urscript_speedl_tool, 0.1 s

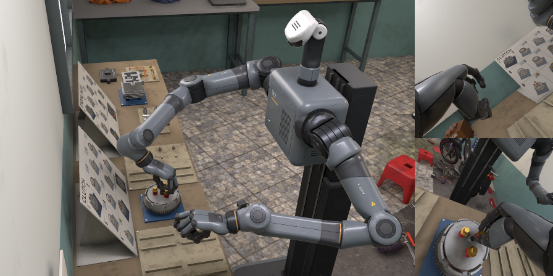R -107 1061 1260, 6 100 -2, 99 -6 -15, 8, tips 17 35 124, 25 59 125, 6 59 125, -13 40 67. L -34 956 935, -65 75 -4, 75 66 6, 13, tips 17 -26 108, 26 -67 110, 6 -44 75, -13 -40 67. Base. Camera 1154, 2 55 83, 100 -4 0

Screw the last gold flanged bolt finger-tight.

speedl(in_tool([0.000, -0.003, -0.001, 0.00, 0.00, 0.00]), a=5) # right
rq_move(241) # right
set_thumb([0.000, -0.043, 0.000]) # right
set_index([-0.001, -0.010, 0.001]) # right
set_middle([0.000, 0.000, 0.000]) # right
set_ring([0.000, 0.000, 0.000]) # right
speedl(in_tool([0.000, 0.000, 0.000, 0.00, 0.00, 0.00]), a=5) # left
rq_move(220) # left
set_thumb([0.000, 0.000, 0.000]) # left
set_index([0.000, 0.000, 0.000]) # left
set_middle([0.000, 0.000, 0.000]) # left
set_ring([0.000, 0.000, 0.000]) # left
set_base([0.000, 0.000, 0.00])
